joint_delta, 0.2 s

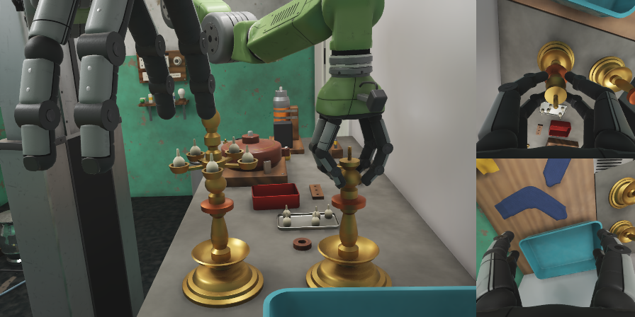R joints 46 -7 95 30 109 160 -27, 385 -513 342, 0 0 -100, 0 100 0, 126, tips 18 -74 147, 18 74 147, -18 74 147, -18 -74 147. L joints -38 24 28 52 132 132 -163, 499 -125 184, 0 0 -100, -89 -46 0, 25, tips 19 21 146, 18 -19 146, -18 -15 146, -18 17 146. Torso joints 819. Base. Camera 540 -766 391, -31 91 -27, 95 31 -6

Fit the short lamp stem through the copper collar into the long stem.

R500499501500500500500500 L501499500501500500500505t500500501i500496501m500490501r500503500 B500500500
